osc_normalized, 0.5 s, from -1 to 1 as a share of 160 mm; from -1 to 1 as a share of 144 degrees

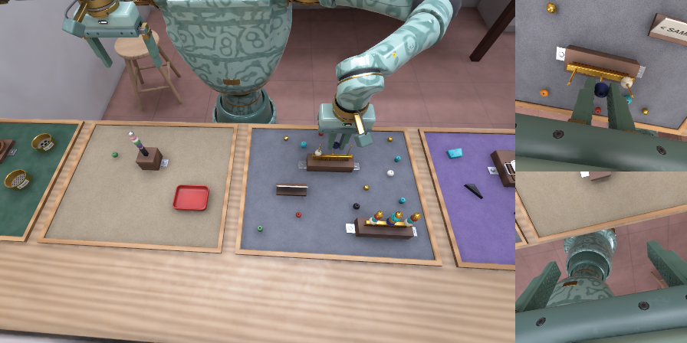R 373 -175 259, 0 0 -100, 0 -100 0, 110. L 487 312 105, -1 1 -100, -1 -100 -1, 17. Base. Camera 881 168 657, -49 -7 -87, -6 100 -5

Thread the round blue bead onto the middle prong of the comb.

[0.000, 0.000, 0.000, 0.000, 0.000, 0.000, -1.00, -0.004, -0.002, -0.211, 0.000, 0.000, 0.000, 1.00, 0.000, 0.000, 0.000]
